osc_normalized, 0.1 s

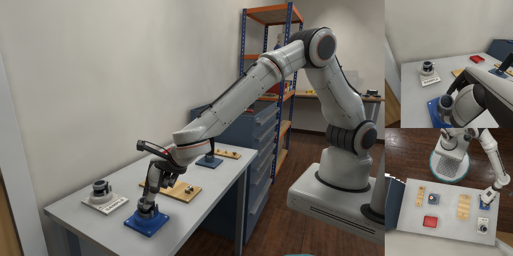R 496 546 870, 23 34 -91, 82 -57 -1, 27, tips 21 32 176, 22 97 178, 9 64 90, -14 60 80, -31 60 72. Base. Camera -38 898 1282, 66 -70 -28, -73 -68 -1

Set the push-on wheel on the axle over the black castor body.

[0.000, 0.000, 0.000, 0.000, 0.000, 0.000, 0.59, 0.000, 0.000, 0.000, 0.000, 0.014, 0.000, 0.000, 0.000, 0.000, 0.000, 0.000, 0.000, 0.000, 0.000, 0.000, 0.000, 0.000, 0.000]
